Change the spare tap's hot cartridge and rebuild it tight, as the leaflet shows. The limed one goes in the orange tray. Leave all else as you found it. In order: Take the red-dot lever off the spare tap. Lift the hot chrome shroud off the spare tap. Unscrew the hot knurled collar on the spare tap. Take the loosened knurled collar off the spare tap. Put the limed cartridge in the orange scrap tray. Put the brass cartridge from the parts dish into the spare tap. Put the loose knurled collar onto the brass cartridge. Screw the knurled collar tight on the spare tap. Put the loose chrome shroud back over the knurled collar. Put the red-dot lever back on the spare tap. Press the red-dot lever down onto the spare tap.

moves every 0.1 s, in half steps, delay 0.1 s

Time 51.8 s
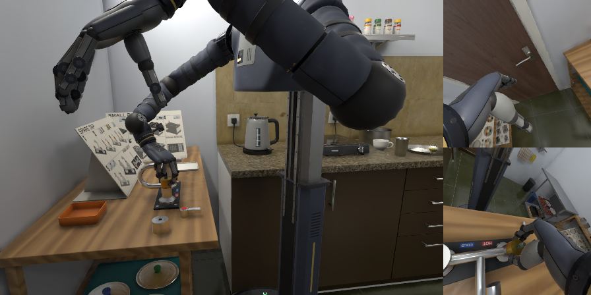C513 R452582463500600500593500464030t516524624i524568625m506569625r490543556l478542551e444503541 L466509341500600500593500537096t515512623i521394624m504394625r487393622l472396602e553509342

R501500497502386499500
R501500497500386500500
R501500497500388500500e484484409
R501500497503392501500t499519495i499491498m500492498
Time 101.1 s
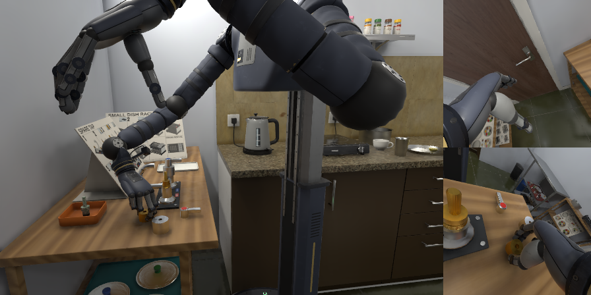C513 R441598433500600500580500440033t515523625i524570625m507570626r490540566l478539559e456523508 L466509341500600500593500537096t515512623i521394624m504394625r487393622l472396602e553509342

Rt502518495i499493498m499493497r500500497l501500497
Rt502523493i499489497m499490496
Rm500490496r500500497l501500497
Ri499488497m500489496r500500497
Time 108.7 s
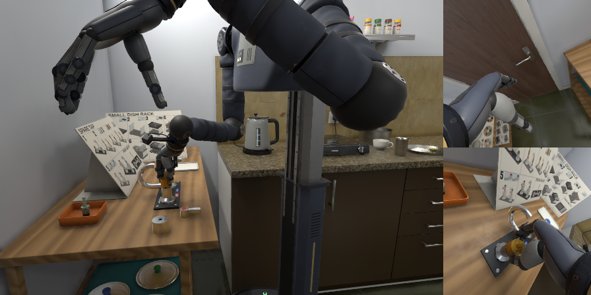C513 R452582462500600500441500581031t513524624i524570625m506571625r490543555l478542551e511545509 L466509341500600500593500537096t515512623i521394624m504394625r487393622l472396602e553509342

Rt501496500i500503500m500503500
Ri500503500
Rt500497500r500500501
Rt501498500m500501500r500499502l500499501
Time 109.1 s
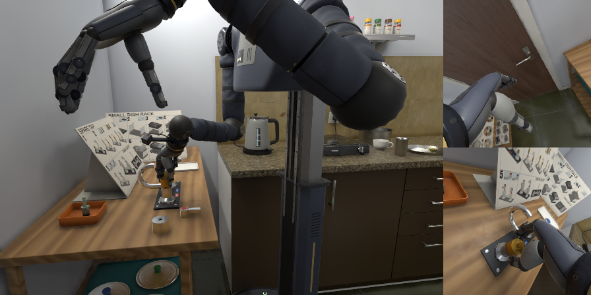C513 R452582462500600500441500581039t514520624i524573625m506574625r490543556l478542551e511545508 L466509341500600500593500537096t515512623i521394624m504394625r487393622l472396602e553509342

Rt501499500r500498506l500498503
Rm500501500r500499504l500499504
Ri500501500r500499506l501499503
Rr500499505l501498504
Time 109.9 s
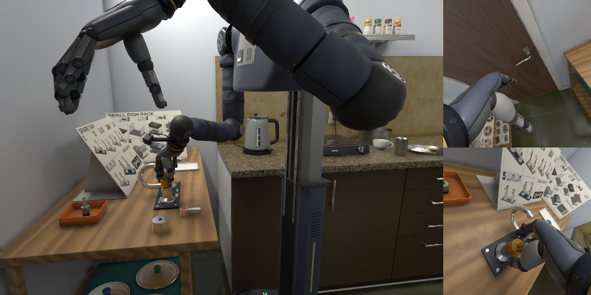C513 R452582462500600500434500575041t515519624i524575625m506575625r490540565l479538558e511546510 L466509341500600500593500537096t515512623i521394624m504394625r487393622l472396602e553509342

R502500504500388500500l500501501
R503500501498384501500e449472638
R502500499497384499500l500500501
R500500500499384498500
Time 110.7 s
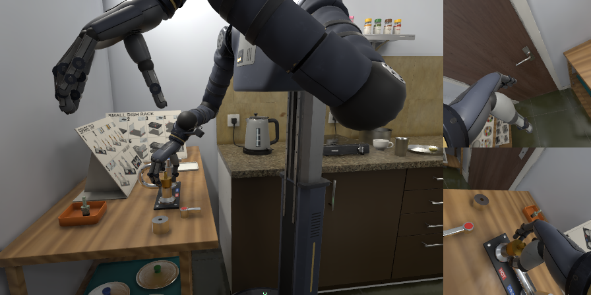C513 R452582462500600501430501428041t515519624i524575625m506575625r490540566l479539560e485529557 L466509341500600500593500537096t515512623i521394624m504394625r487393622l472396602e553509342

R499498503497400499500
R498498501499408498500
R497500499499414498500
R496498500499416498500e420440467
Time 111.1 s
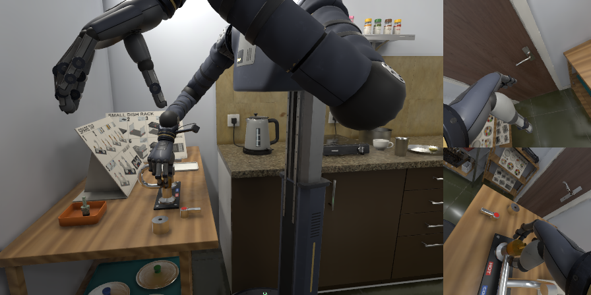C513 R453582462499600501495501400041t515519624i524575625m506575625r490540566l479539560e464512562 L466509341500600500593500537096t515512623i521394624m504394625r487393622l472396602e553509342

R496498502499418498500
R497498499499412498500
R501500497498404496500
R501498497499396498500
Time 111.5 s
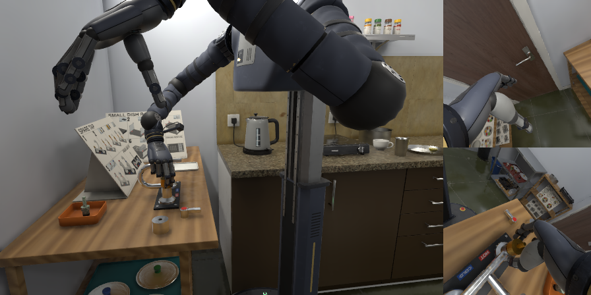C513 R452582463499600501555501416041t515519624i524575625m506575625r490540566l479539560e451504554 L466509341500600500593500537096t515512623i521394624m504394625r487393622l472396602e553509342

R499498498499390498500
R499498498501386497500
R499498498502386499500e465494395
R499498498501386502500
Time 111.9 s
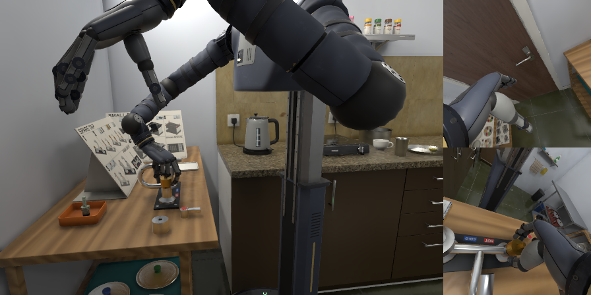C513 R452582463500600499598500481041t515519624i524575625m506575625r490540566l479539560e444505537 L466509341500600500593500537096t515512623i521394624m504394625r487393622l472396602e553509342

R499498498501386502500
R502500499502384499500e481480403
R500498500503384501500
R497498499503414501500
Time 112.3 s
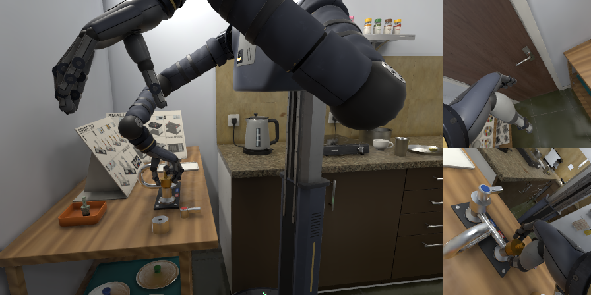C513 R452582462501600499580500560041t515519624i524575625m506575625r490540566l479539560e439503517 L466509341500600500593500537096t515512623i521394624m504394625r487393622l472396602e553509342

R500496500503460501500
R498496501
hold
hold
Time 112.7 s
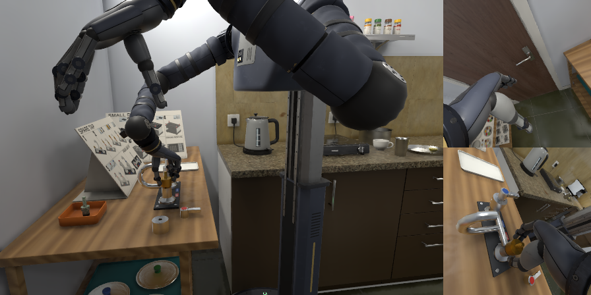C513 R452582462500600500560500580041t515519624i524575625m506575625r490540566l479539560e438500510 L466509341500600500593500537096t515512623i521394624m504394625r487393622l472396602e553509342

Rm500499500
Rt500504500i500496500m500495500
hold
Rt500504500i500496500m500495500
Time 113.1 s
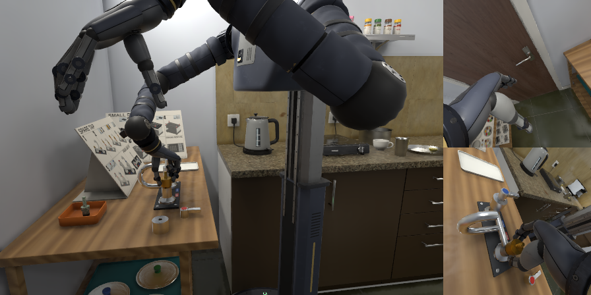C513 R452582462500600500560500580037t515521624i524573625m506572625r490540566l479539560e438500510 L466509341500600500593500537096t515512623i521394624m504394625r487393622l472396602e553509342

Rt500503500i500496500m500499500
Rt500499500i500496500
Rt500501500i499500500m500499500
R500500500t501510498i499497499m500494498r500500499l500500498
Rt501519496i499492498m500490497r500500497
Rt501522494i499489497m499489496l501500497
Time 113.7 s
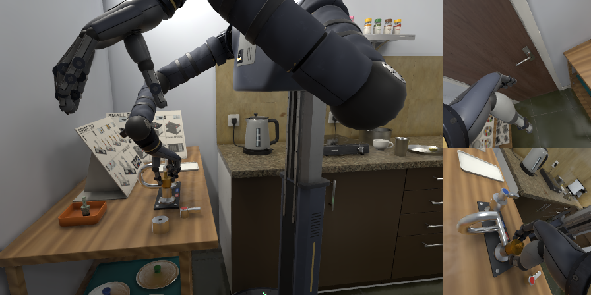C513 R452582462500600500560500580032t515523624i524570625m506570625r490540566l479539559e438500510 L466509341500600500593500537096t515512623i521394624m504394625r487393622l472396602e553509342

Rr500500497
Rt501522494i498488497m500488496r500500497l501501497
Rr500500497
Rr500500497l500500498
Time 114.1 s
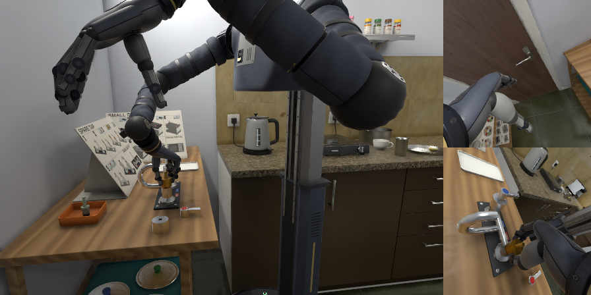C513 R452582462500600500560500580029t515524624i524569625m506569625r490540561l479539555e438500510 L466509341500600500593500537096t515512623i521394624m504394625r487393622l472396602e553509342

Rr500500497l500500498
hold
R500500500500528500500e498498514
R500500500500572500500r499501499l500501499
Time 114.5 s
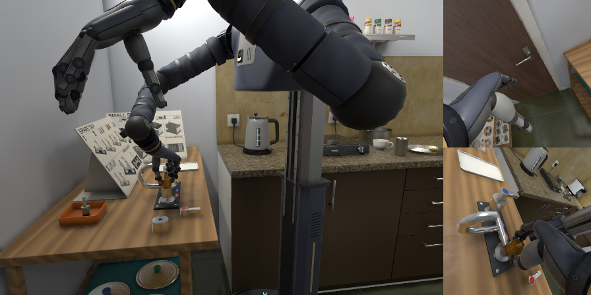C513 R452582462500600500562500579029t515524624i524569625m506568625r491540558l479540553e438500510 L466509341500600500593500537096t515512623i521394624m504394625r487393622l472396602e553509342

R500500500500604500500
R500500500498614501500
R501500502498614501500r500501499l500501499e515508594
R500500500500612500500
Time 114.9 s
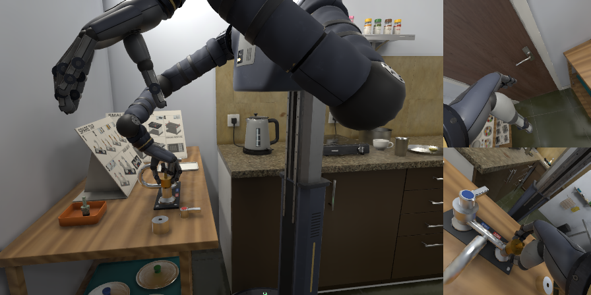C513 R452582462500600500599500516029t514524624i524569625m507569625r490541557l479541552e439503523 L466509341500600500593500537096t515512623i521394624m504394625r487393622l472396602e552509342

R500500500499612498500
R500500500498614501500t503522494i499490498r500501499e533496599
R500500500498610501500
R500500500498604501500
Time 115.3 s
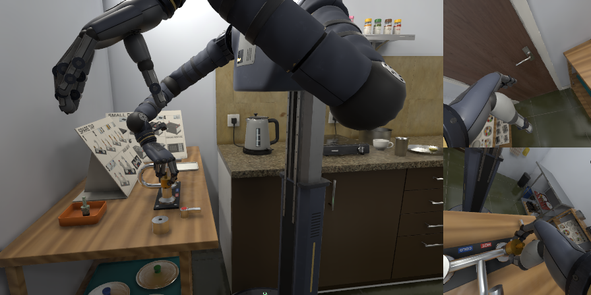C513 R452582463500600501578501438029t514524624i524569625m507569625r490542556l478541551e445503543 L466509341500600500593500537096t515512623i521394624m504394625r487393622l472396602e553509342

R502500499500598500500e550516570
R502500499500590500500e565536559
R502500499500584500500
R502502499500582500500e565540534
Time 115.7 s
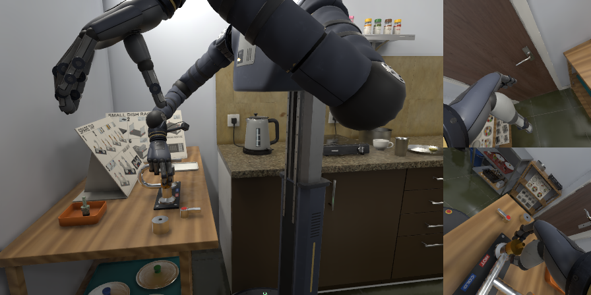C513 R452582463501600501521501402029t514524624i524568625m507569625r490542556l478541551e455506558 L466509341500600500593500537096t515512623i521394624m504394625r487393622l472396602e553509342

R502502499501584502500
R502500499501588502500t504523493r500501500
R501500497501598502500
R501500497501608502500
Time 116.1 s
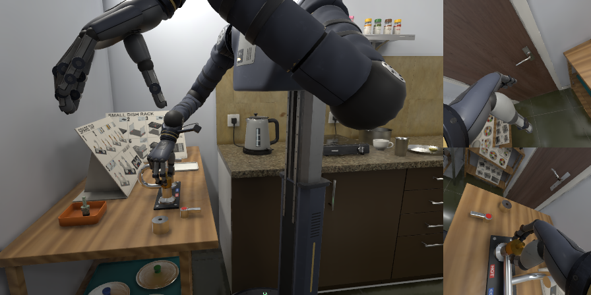C513 R452582463501600500459500409029t514524624i524568625m507569625r490543556l478541551e469516563 L466509341500600500593500537096t515512623i521394624m504394625r487393622l472396602e553509342

R499500498501616502500
R499500498501616502500t505523493
R499500498503616501500e597578394
R499500498503616501500
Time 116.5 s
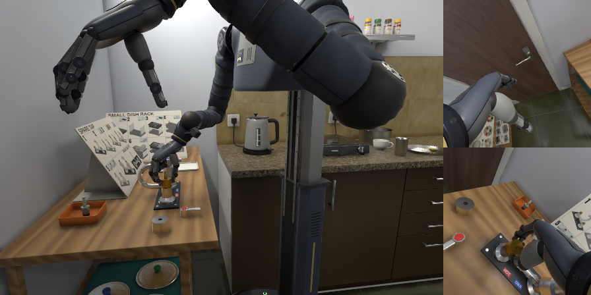C513 R452582463501600499405500468029t515524624i524568625m507568625r490543556l478541551e492534553 L466509341500600500593500537096t515512623i521394624m504394625r487393622l472396602e553509342

R499500498503616501500e569550365
R499500498504616498500
R499500498504616498500
R501500497504610498500t504519495i498493498m499492497e517506370
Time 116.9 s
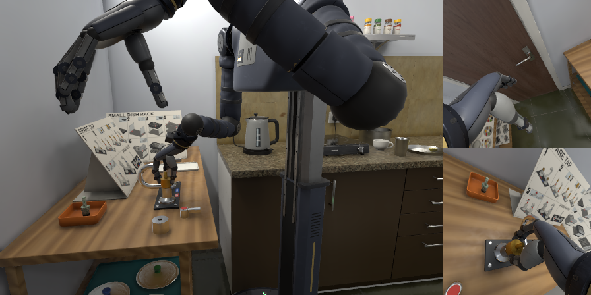C513 R452582463500600499413501549029t515523624i524568625m507568625r490543556l478541551e508545527 L466509341500600500593500537096t515512623i521394624m504394625r487393622l472396602e553509342

R501500497502574499500t501507499i499497499m500497499
R501500497502530499500t500499500i500501500m500501500
Rt500498500i501502500m501502500
Rt501497500i500503500m500503500
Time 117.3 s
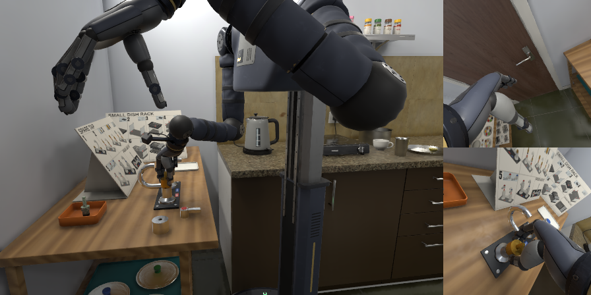C513 R452582463499600500442500581033t514522624i524569625m506569625r490543556l478541551e511546509 L466509341500600500593500537096t515512623i521394624m504394625r487393622l472396602e553509342

Rt501496500i500504500m500504500
Ri500504500m500504500r500498504l500499503
Rt500499500i500503500r500499504
Rr500497504l501497504
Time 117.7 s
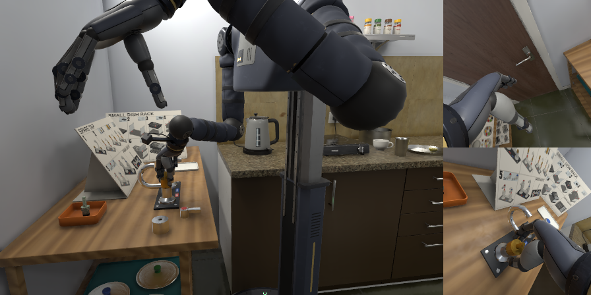C513 R452582462500600500441500581041t515518624i524574625m507574625r490542558l478541553e511545509 L466509341500600500593500537096t515512623i521394624m504394625r487393622l472396602e553509342

Rr500499505l501499504
Rl500499504
Rr500501503
Rr500500502l500500502
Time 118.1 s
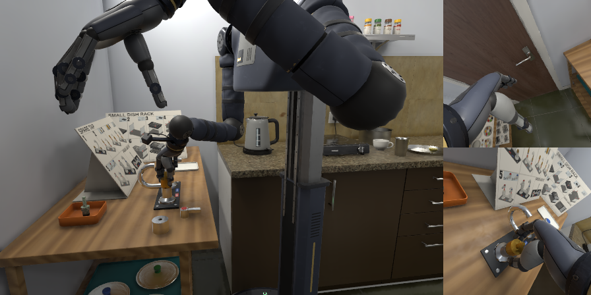C513 R452582462500600500441500581041t515518624i524574625m507575625r490540564l478539558e511545509 L466509341500600500593500537096t515512623i521394624m504394625r487393622l472396602e553509342

R500500500500496500500r500500502
R498500501500458500500e487502550
R499500503500414500500
R502500504500392500500e463490630
R502500504500386500500
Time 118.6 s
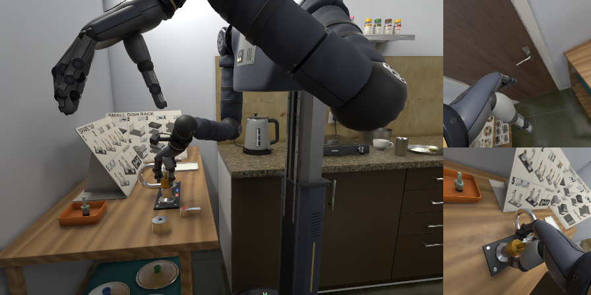C513 R452582462500600500420500560041t515518624i524575625m507575625r490540566l478539559e508546519 L466509340500600500593500537096t515512623i521394624m504394625r487393622l472396602e553509342

R501500502499384498500
R502498499499384498500e428446628
R501498497497384499500
R500500500497386499500
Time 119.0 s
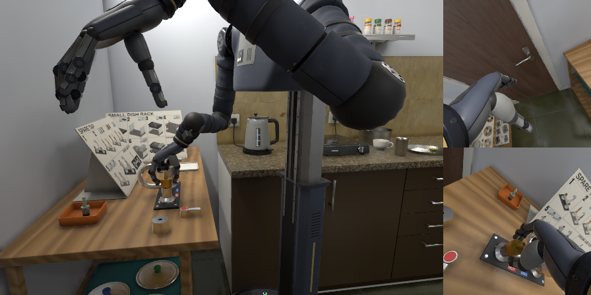C513 R452582462500600501402500481041t515518624i524575625m507575625r490540566l478539559e496539546 L466509341500600500593500537096t515512623i521394624m504394625r487393622l472396602e553509342

R501500502497386499500e397410578
R501498502497386499500
R499498503499394498500
R498498501499406498500
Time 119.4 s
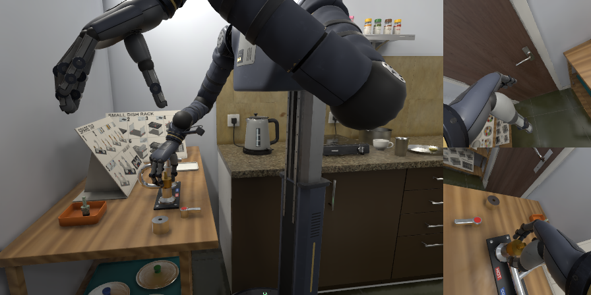C513 R453582462500600501448501414041t515518624i524575625m507575625r490540566l478539559e475521562 L466509341500600500593500537096t515512623i521394624m504394625r487393622l472396602e553509342

R498498501497412499500
R498498501497416499500
R496498502499418498500
R496500502499414498500
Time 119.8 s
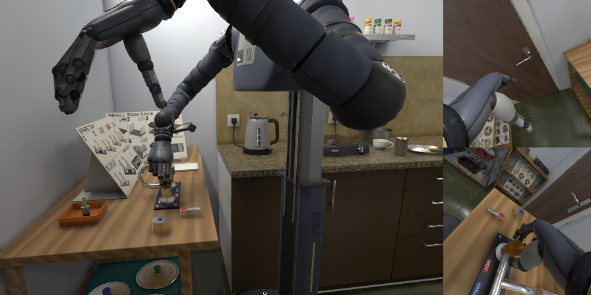C513 R453582462499600501512501401041t515518624i524575625m507575625r490540566l478539559e457507560 L466509341500600500593500537096t515512623i521394624m504394625r487393622l472396602e553509342

R497498499499406498500
R501498497499400498500
R501498497499392498500e458500416
R501498497501388497500
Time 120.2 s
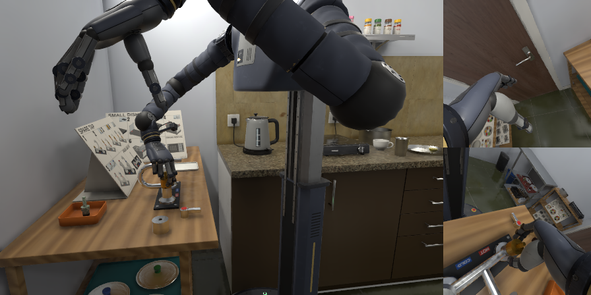C513 R452582463499600500570501429041t515518624i524575625m507575625r490540566l478539559e448504549 L466509341500600500593500537096t515512623i521394624m504394625r487393622l472396602e553509342

R499498498502386499500
R499500498502384499500
R500498500500384500500e475490399
R500498500500384500500
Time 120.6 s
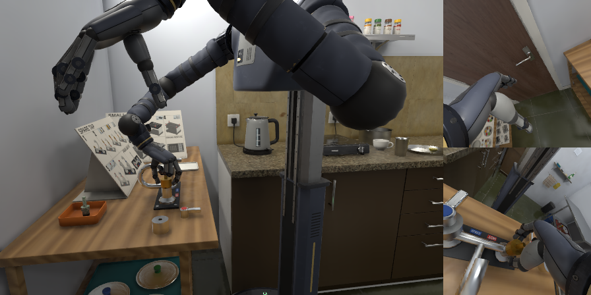C513 R452582463500600500600500504041t515518624i524575625m507575625r490540566l478539559e441504529 L466509341500600500593500537096t515512623i521394624m504394625r487393622l472396602e553509342

R500498500503384501500e482474410
R499498498503398501500
R497498499503440501500
hold
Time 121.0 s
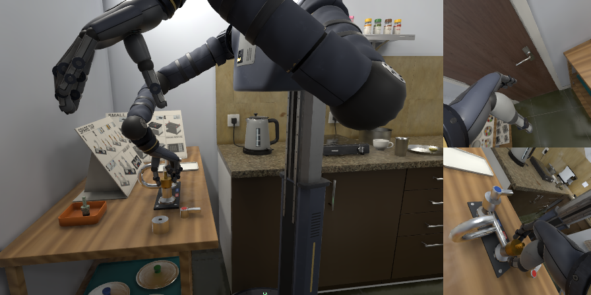C513 R452582462500600499567500575041t515518624i524575625m507575625r490540566l478539559e438500511 L466509341500600500593500537096t515512623i521394624m504394625r487393622l472396602e553509342

R501500502
R501500502500500500500t500505500i500495500m500495500
hold
Rt500505500i500495500m500495500
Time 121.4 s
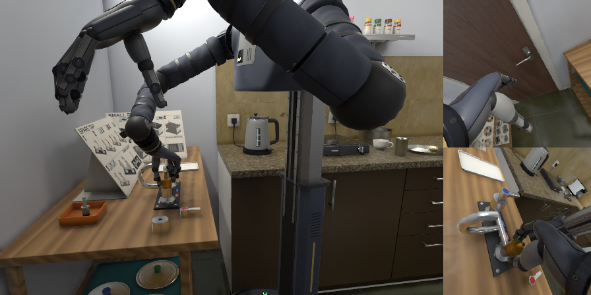C513 R452582463500600500560500580039t515520624i524573625m507573625r490540566l478539559e438500509 L466509341500600500593500537096t515512623i521394624m504394625r487393622l472396602e553509342

Rt500504500i500495500m500495500
Rt500501500i499499500m500499500
Rt501510498i499495499m499495498r500500498l501500499
Rt502519495i498492498m499491497r500500497l501500497
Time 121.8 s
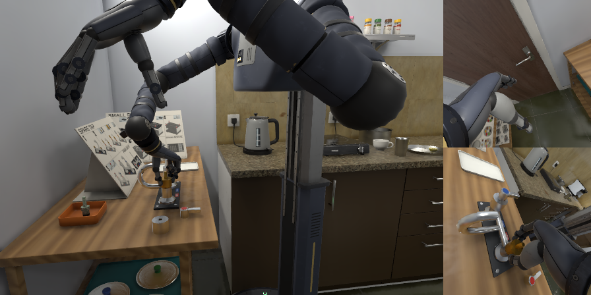C513 R452582463500600500560500580032t515522625i524569626m507570626r490540566l478539559e438500510 L466509341500600500593500537096t515512623i521394624m504394625r487393622l472396602e553509342

Rt502523493i499489497m499490496
Rm500490496r500500497l501500497
Rt502522494i499488497m500488496r500500497
Ri498488497l500500498
Rr500500497l500500498
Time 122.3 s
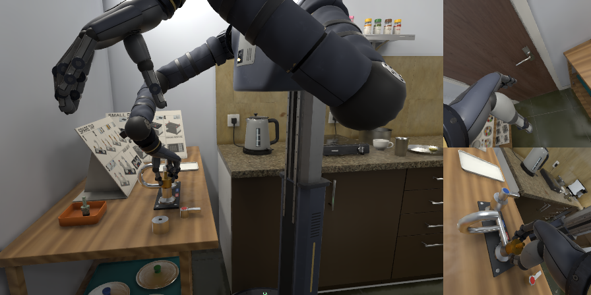C513 R452582462500600500560500580029t515525624i524569625m506569625r491540562l480539556e438500509 L466509341500600500593500537096t515512623i521394624m504394625r487393622l472396602e553509342

hold
R500500500500514500500r500501497l500501498
R500500500500556500500
R500500500500594500500e504510559
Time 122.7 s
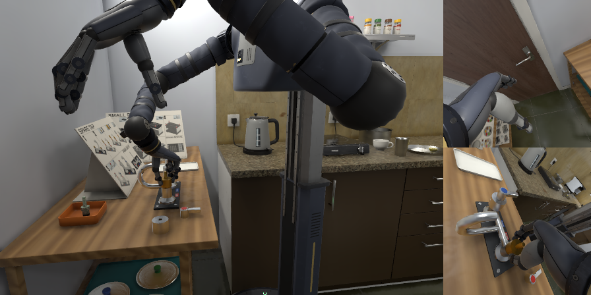C513 R452582462500600500566500575029t515524624i524568625m506569625r491541558l479540553e438500510 L466509341500600500593500537096t515512623i521394624m504394625r487393622l472396602e553509342

R500500500500612500500r499501499l500501499
R500500500498614501500
R500500500498614501500e519506599
R500500500500614500500r500501499l500501499
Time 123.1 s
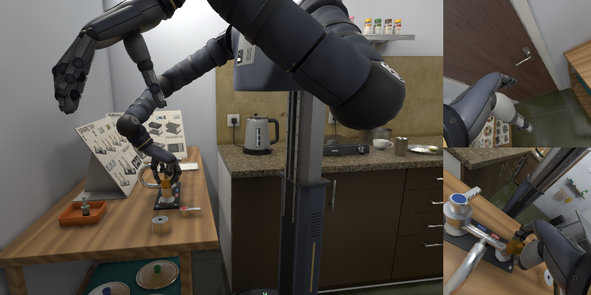C513 R452582462500600500600500504029t515524624i524568625m506568625r490542557l478541552e440503525 L466509341500600500593500537096t515512623i521394624m504394625r487393622l472396602e553509342

R500500500500614500500
R500500500498610501500e533494595
R500500500498604501500
R500500500498598501500e540502572
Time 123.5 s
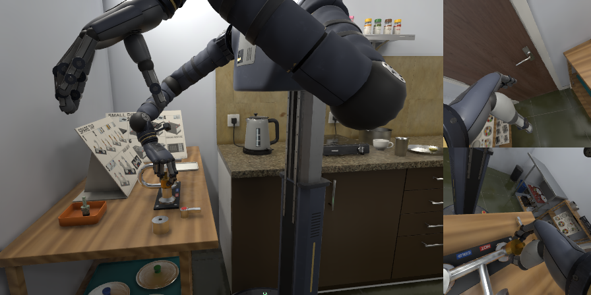C513 R452582463500600501571501429029t515524624i524568625m506568625r490542556l478542551e446503545 L466509341500600500593500537096t515512623i521394624m504394625r487393622l472396602e553509342

R500500500500590500500e552520562
R500500500500582500500
R502500499500580500500
R502500499498580501500
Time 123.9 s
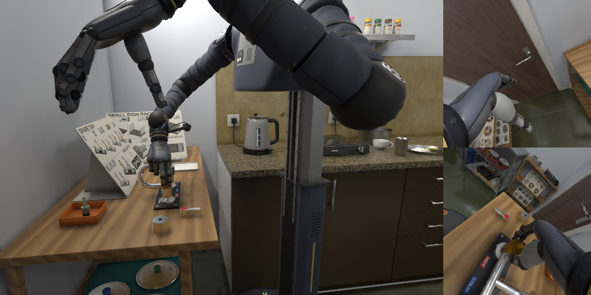C513 R452582463500600501515501401029t515524624i524568625m506568625r490542556l478542551e455505558 L466509341500600500593500537096t515512623i521394624m504394625r487393622l472396602e553509342

R502500499498582501500
R502500499500588500500
R501500497503600501500
R499500498503612501500
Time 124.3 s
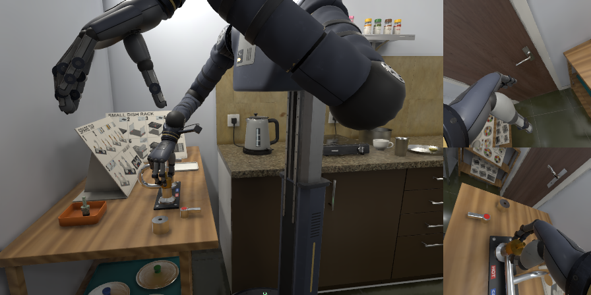C513 R452582463501600500454500411029t514524624i524568625m506568625r490542556l478542551e468515563 L466509341500600500593500537096t515512623i521394624m504394625r487393622l472396602e553509342

R500500500501616502500
R500500500501616502500
R500500500503616501500
R500500500503616501500e577564377
